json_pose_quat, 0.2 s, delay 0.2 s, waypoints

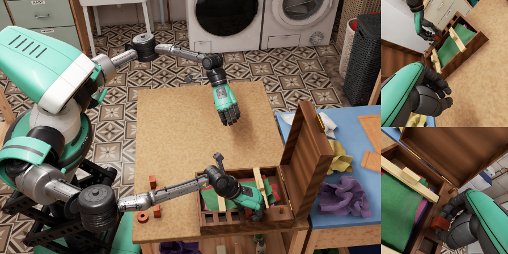R 721 -125 82, 1 -1 -100, 97 25 1, 17, tips 14 31 124, 21 63 125, 4 63 125, -13 57 122, -28 59 109. L 608 213 142, 25 2 -97, -29 96 -6, 4, tips 15 -38 125, 21 -56 125, 4 -56 125, -12 -57 121, -27 -59 109. Base. Camera 716 -871 1171, -16 70 -70, 98 18 -4
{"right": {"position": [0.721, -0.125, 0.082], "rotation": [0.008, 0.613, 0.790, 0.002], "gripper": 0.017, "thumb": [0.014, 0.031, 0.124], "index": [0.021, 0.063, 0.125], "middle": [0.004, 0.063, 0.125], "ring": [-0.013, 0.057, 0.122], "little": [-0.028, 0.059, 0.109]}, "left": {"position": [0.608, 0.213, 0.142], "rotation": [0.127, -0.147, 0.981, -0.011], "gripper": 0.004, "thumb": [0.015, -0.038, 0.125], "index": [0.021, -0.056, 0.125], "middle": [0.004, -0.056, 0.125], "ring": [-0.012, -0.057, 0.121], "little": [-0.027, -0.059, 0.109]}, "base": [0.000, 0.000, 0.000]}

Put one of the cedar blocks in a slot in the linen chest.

{"right": {"position": [0.721, -0.125, 0.079], "gripper": 0.003, "thumb": [0.015, 0.045, 0.119], "index": [0.020, 0.054, 0.122], "middle": [0.004, 0.057, 0.123]}, "left": {"thumb": [0.015, -0.037, 0.125], "index": [0.021, -0.057, 0.125], "middle": [0.004, -0.057, 0.125], "ring": [-0.012, -0.057, 0.122], "little": [-0.027, -0.060, 0.109]}}
